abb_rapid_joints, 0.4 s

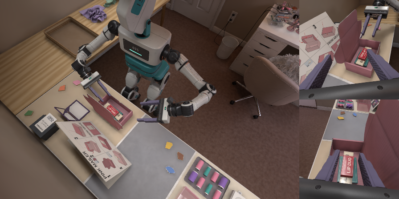R joints 48 34 -35 106 -90 70 -30, 488 -8 168, 15 85 -51, 99 -17 0, 49. L joints 45 73 -20 99 -53 72 -46, 487 270 278, 36 -82 -44, -92 -40 -1, 91. Torso joints 290. Base. Camera 813 474 1132, -43 -21 -88, -53 85 6
T_ROB_R: MoveAbsJ [48.3,33.7,-35.4,105.7,-89.8,70.4,-29.9], vmax, fine, tool0;
T_ROB_R: g_MoveTo 48.9;
T_ROB_L: MoveAbsJ [44.7,73.0,-19.5,98.9,-52.7,72.3,-46.0], vmax, fine, tool0;
T_ROB_L: g_MoveTo 91.0;
Set_torso [290.3];
Set_base [0.0,0.0,0.0];

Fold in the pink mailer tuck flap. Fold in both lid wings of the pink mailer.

T_ROB_R: MoveAbsJ [49.9,39.2,-24.1,101.7,-75.4,77.5,-36.3], vmax, fine, tool0;
T_ROB_R: g_MoveTo 40.9;
T_ROB_L: MoveAbsJ [66.2,53.3,-33.3,80.4,-66.9,93.1,-50.6], vmax, fine, tool0;
T_ROB_L: g_MoveTo 70.0;
Set_base [0.1,0.0,0.0];
